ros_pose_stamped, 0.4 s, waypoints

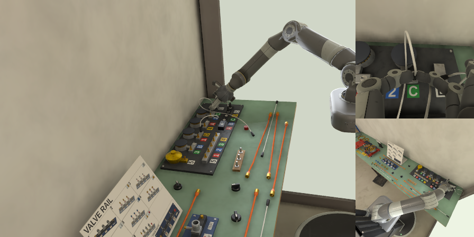R 807 -350 67, 69 -10 -72, -9 -99 6, 4, tips 0 -15 158, 30 112 167, 0 13 161, -30 112 167. Base. Camera 273 1548 1019, 33 -82 -46, -94 -32 -12
pose: {position: {x: 0.8075, y: -0.3500, z: 0.0670}, orientation: {x: 0.926, y: -0.029, z: 0.373, w: 0.043}}
gripper: {position: 0.0038}
thumb: {thumb_x: 0.0000, thumb_y: -0.0145, thumb_z: 0.1581}
index: {index_x: 0.0303, index_y: 0.1120, index_z: 0.1670}
middle: {middle_x: 0.0000, middle_y: 0.0126, middle_z: 0.1609}
ring: {ring_x: -0.0303, ring_y: 0.1122, ring_z: 0.1668}
base: {forward: 0.0000, left: 0.0000, turn_left: 0.000}

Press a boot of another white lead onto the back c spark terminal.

pose: {position: {x: 0.8094, y: -0.3494, z: 0.0610}, orientation: {x: 0.926, y: -0.026, z: 0.375, w: 0.038}}
gripper: {position: 0.0000}
thumb: {thumb_x: 0.0000, thumb_y: 0.0109, thumb_z: 0.1388}
index: {index_x: 0.0303, index_y: 0.1115, index_z: 0.1665}
middle: {middle_x: 0.0000, middle_y: -0.0268, middle_z: 0.1265}
base: {forward: 0.0000, left: 0.0000, turn_left: -0.001}
